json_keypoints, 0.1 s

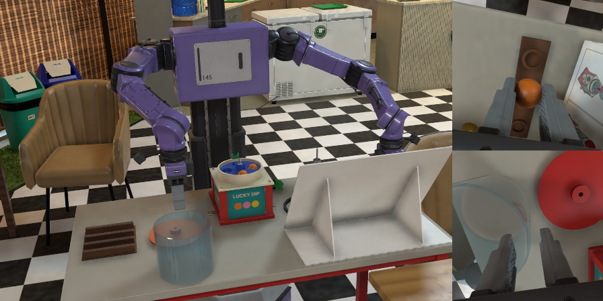R 664 -239 159, 0 0 -100, -100 1 0, 30. L 556 421 69, 1 0 -100, 100 -1 1, 29. Base. Camera 1896 -327 770, -92 17 -36, 20 98 -5
{"right": {"points": [663.7, -238.9, 278.8, 689.1, -239.0, 158.9, 639.3, -238.4, 158.7]}, "left": {"points": [554.4, 420.8, 188.6, 580.7, 420.6, 68.9, 531.3, 421.2, 68.3]}, "base": [0.0, 0.0, 0.000]}

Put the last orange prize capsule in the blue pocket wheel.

{"right": {"points": [663.7, -239.4, 278.6, 689.1, -239.5, 158.7, 639.3, -238.9, 158.5]}, "left": {"points": [543.5, 361.5, 230.0, 564.2, 361.1, 110.1, 524.1, 361.5, 109.9]}}
